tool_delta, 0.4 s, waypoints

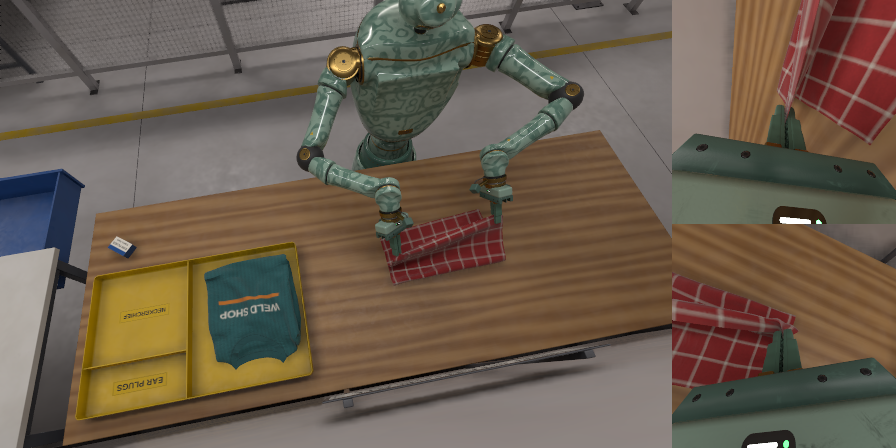R 173 1028 379, 19 76 -63, -74 -31 -60, 2. L 518 1026 490, 19 69 -69, -19 72 67, 2. Base. Camera 1137, -2 91 42, 100 3 0

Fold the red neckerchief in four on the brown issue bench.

R461475504503495500498 L495550499499500500499 B500500500
